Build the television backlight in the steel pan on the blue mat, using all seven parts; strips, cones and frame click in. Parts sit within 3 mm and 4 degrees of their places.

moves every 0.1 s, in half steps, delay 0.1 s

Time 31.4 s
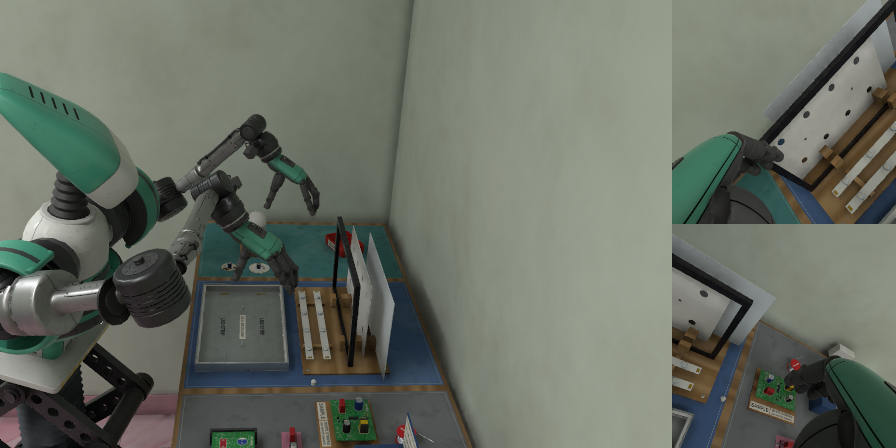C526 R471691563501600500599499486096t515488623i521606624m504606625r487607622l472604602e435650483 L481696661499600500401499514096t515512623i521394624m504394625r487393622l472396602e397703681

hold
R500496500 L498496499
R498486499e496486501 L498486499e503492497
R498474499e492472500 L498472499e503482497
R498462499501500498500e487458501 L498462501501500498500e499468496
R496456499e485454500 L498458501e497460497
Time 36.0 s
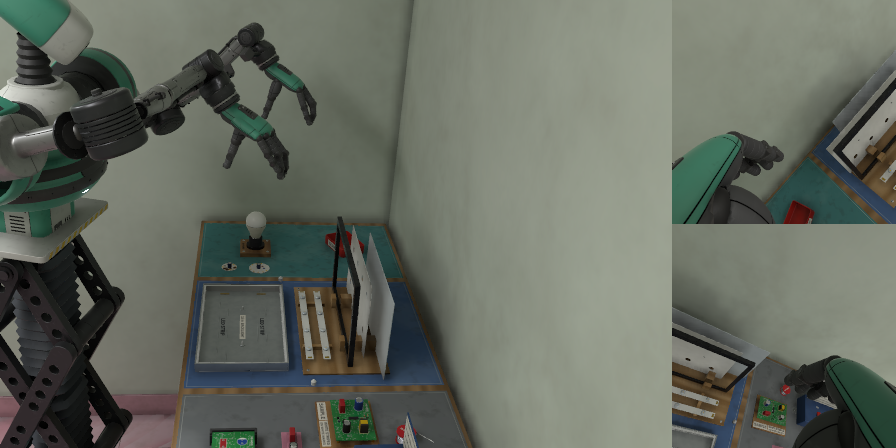C526 R463640591500600499599499483096t515488623i521606624m504606625r487607622l472604602e414597512 L475645688499600500402499518096t515512623i521394624m504394625r487393622l472396602e392652707

L499498498
hold
hold
hold
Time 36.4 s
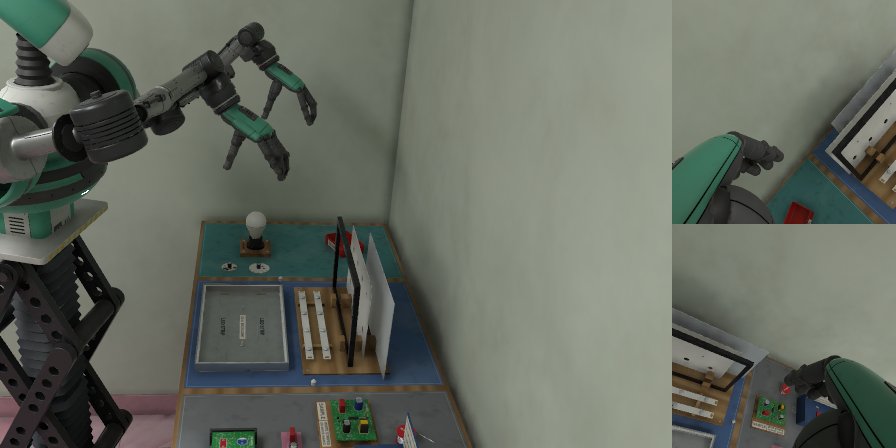C526 R463640590500600500599500483096t515488623i521606624m504606625r487607622l472604602e414597512 L475645687499600500402499518096t515512623i521394624m504394625r487393622l472396602e392652707

hold
hold
hold
Li499500500m500510500r500504501
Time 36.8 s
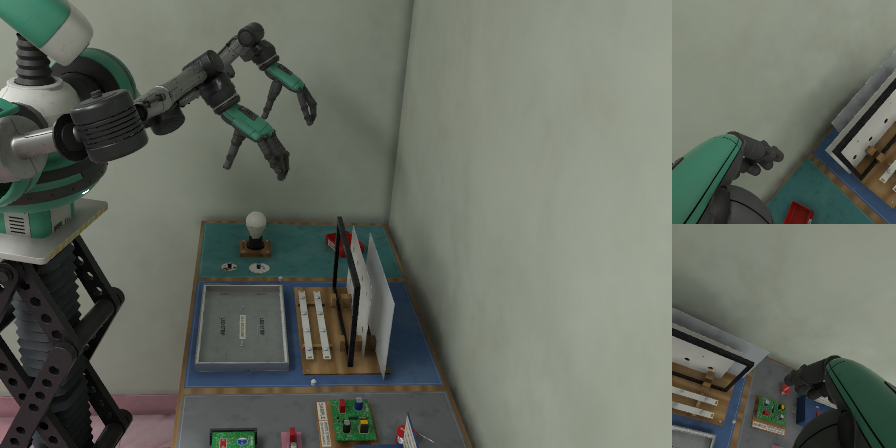C526 R463640590500600500599500483096t515488623i521606624m504606625r487607622l472604602e414597512 L475645687499600500402499518096t515512623i521394624m504394625r487393622l472396602e392652707

Li497500500m500534493r500524499l501512505
Li495500500m501554471r501557481l504543504
Li495500500m502547457r502558455l507562480
Lm502524463r503535451l505547456
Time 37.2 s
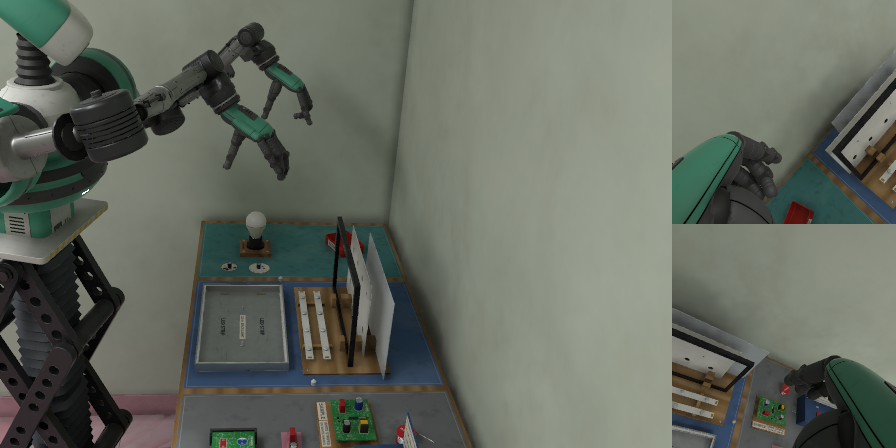C526 R463640590500600500599500483096t515488623i521606624m504606625r487607622l472604602e414597512 L475645687499600500402499518075t515512623i516395624m505450597r489451600l476443603e392652707

Lr501509470l502519458
Lm500502493l500501480
Lm500500495r500500495l501499493
R499500498 L502500499500498500500t500497501i500509502r500499496l501499497
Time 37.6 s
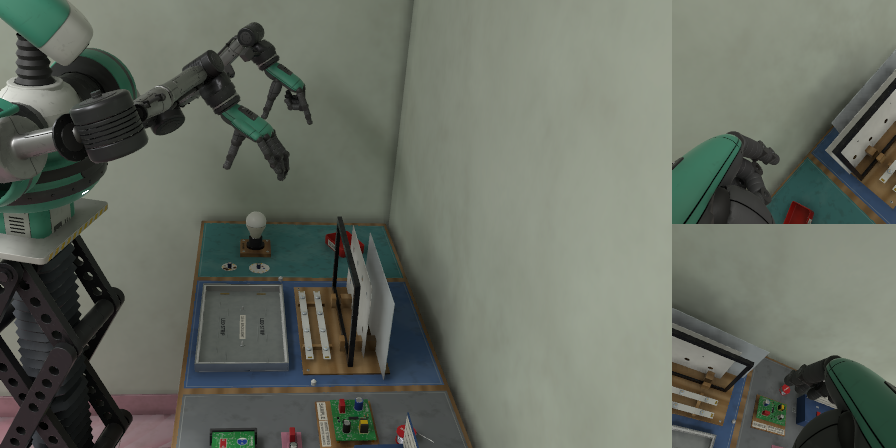C526 R463640590500600500599500483096t515488623i521606624m504606625r487607622l472604602e414597512 L475645687499600500402499518072t515512623i515395624m506457577r490460570l478462563e392652707

R496500484 L511506490499494502500t500491502i500514502m500500498
R493498463 L523514477499486504500t500489501i500516496l500500499
R489498431 L540526457498474506500t500489500i500511492
R485498401 L556534442498464508500t500491497i501510485e541478492
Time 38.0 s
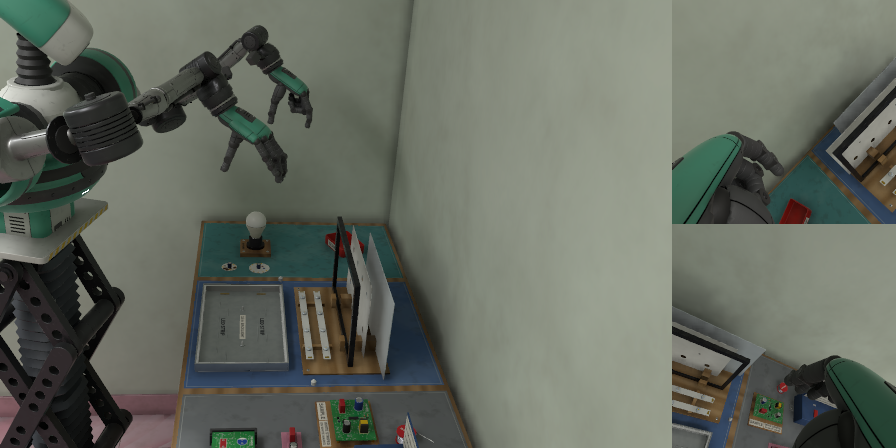C526 R462640583501600500599499483096t515488623i521606624m504606625r487607622l472604602e411597505 L480648683496600499400496507050t515500625i515414621m506457574r490460567l479461560e394649708

R481500381 L570544429495456511500t500491492i501511487e573496467
R481500375 L578550421495450511500t500488484i501511492e594514442
R482500373 L584556417495446511500t500490485i501510497e601524421
R480498373 L586556415495446511500t501489490i501506499
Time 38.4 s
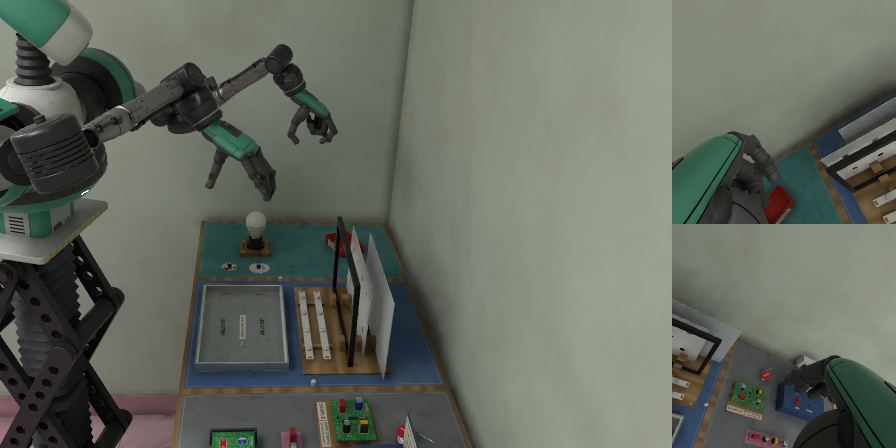C526 R458640560501600500599499483096t515488623i521606624m504606625r487607622l472604602e401600489 L493657669490599495403489477031t516487613i516427608m506457574r490460566l479461560e406649701

R478498370 L582556414497448512500t501490497i501505500
R478500372 L572556413497452510500t501489499i500505500
R480500379 L549562416499468504500t500500499i500502499r500500499
R483498392 L521568421502486499500t500498498i501506497m500500498r500500497l500500498
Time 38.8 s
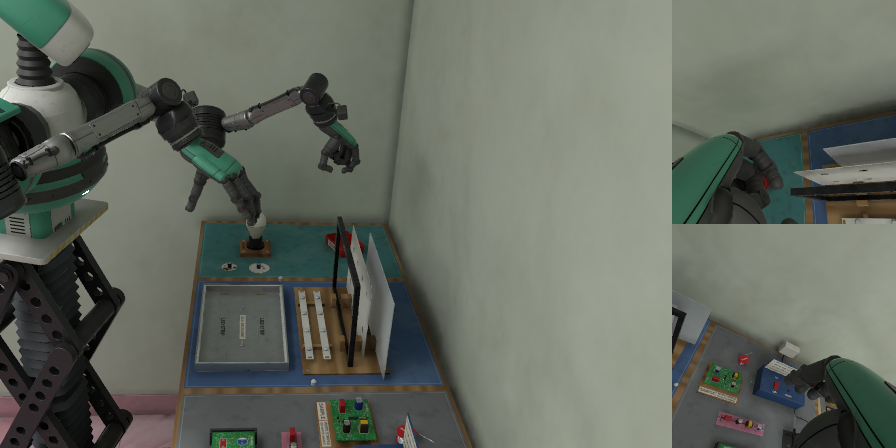C526 R453640533501600500599499483096t515488623i521606624m504606625r487607622l472604602e381607471 L509669651485598488419481445015t517475607i517434608m506457574r490460566l479461560e425652680

R485498422 L483576429506506493500t500501500i500501500m500500501r501500500l501500500
R490498452 L455582435507524487500t501497501m500500501r500500501
R495498478 L435586440509536482500t501496501l500500501
L427588440507542481500t500497499i500503499
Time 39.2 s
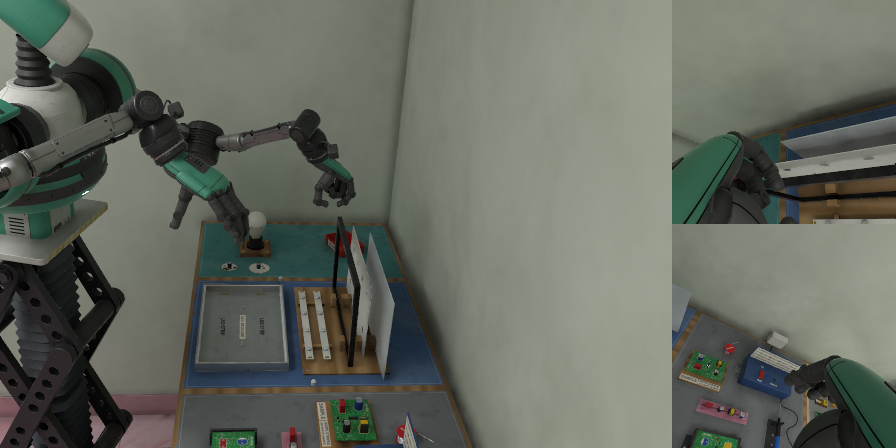C526 R450640518501600500599499483096t515488623i521606624m504606625r487607622l472604602e366612465 L504685636491599493413489452014t517474606i517435608m506457574r490460566l479461560e423660675

R500500500 L430590442506542483500t500492497i501509497m500500497r500500497l500500498
L441592449508538486500t500499500i500502500m500499500r500500499l501500500
L459598460507530487500i499496501m500500501r500500501
L478604474504520491500m500500502l500500501
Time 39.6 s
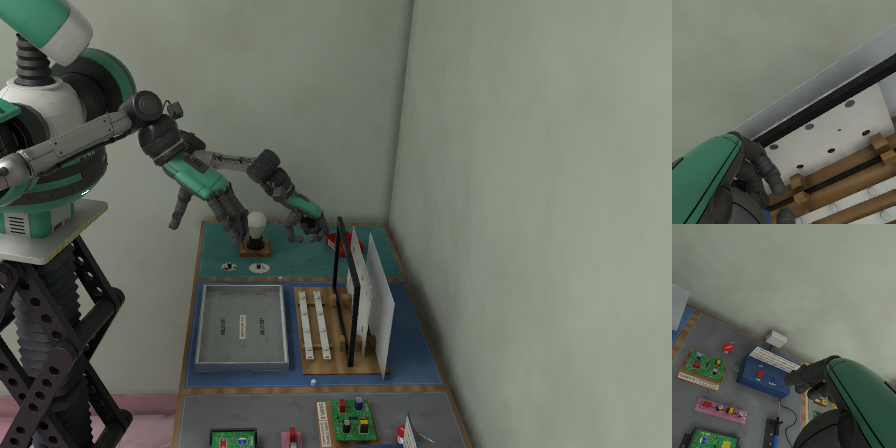C526 R450640518501600500599499483096t515488623i521606624m504606625r487607622l472604602e365612465 L491705625502600500402502479007t517469605i518439607m506456573r490460565l479461559e410670682

L499608487501510496500
L515610500
L519610505
L519606505
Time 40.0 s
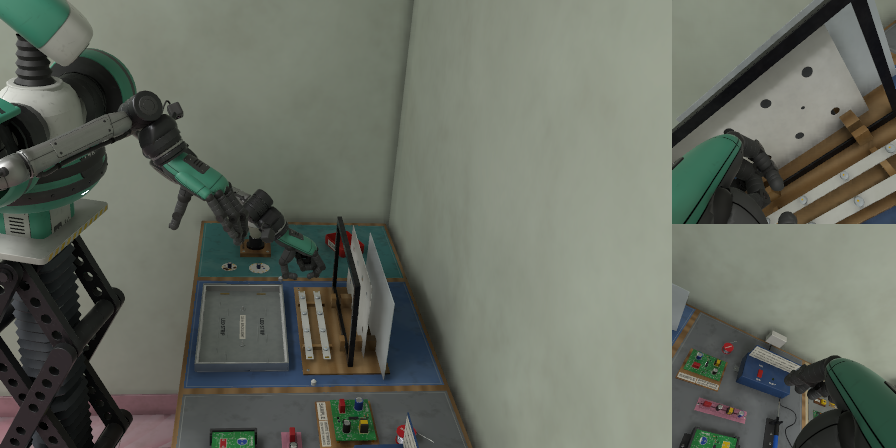C526 R450640518501600500598499483096t515488623i521606624m504606625r487607622l472604602e365612465 L491731622505600501401505486011t517471606i517434608m506457574r490460566l479461560e403677679

L515592506
L513574507501500498500
L509552506
L505532503
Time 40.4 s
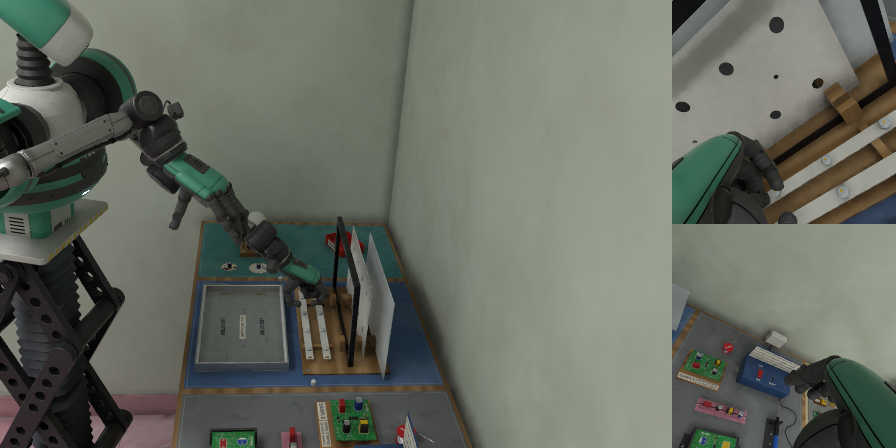C526 R450640518501600500598499483096t515488623i521606624m504606625r487607622l472604602e365612465 L494747623505600501401505487011t517471606i517434608m506457574r490460566l479461560e403680674

L502514501
hold
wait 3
L501498502
hold
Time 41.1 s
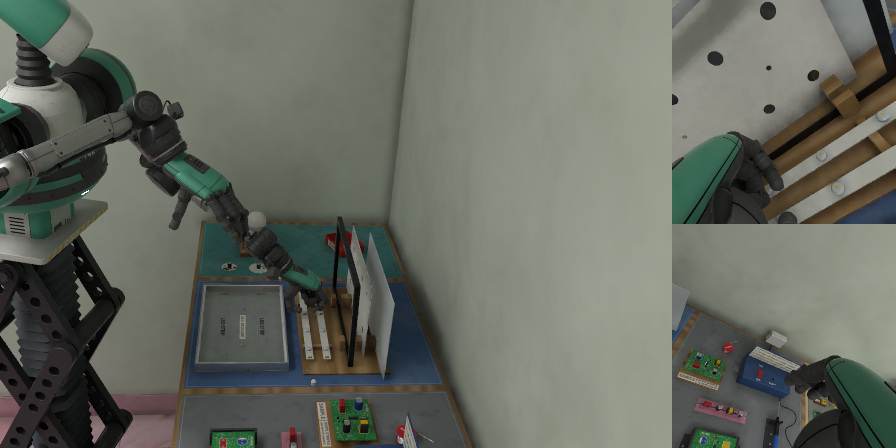C526 R450640518501600500598499483096t515488623i521606624m504606625r487607622l472604602e365612465 L494749623505600501401506486011t517471606i517434608m506457574r490460566l479461560e403681673

hold
hold
L499510496
L500520494498502499500
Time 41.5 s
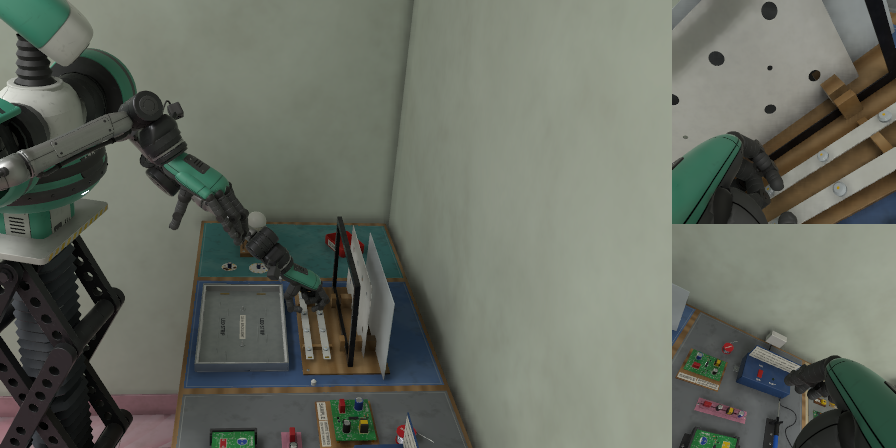C526 R450640518501600500598499483096t515488623i521606624m504606625r487607622l472604602e365612465 L494750623505600501401506486011t517471606i517434608m506457574r490460566l479461560e403681672

L500526492e504500491
L500526494500502500500
L499522496
L499518498
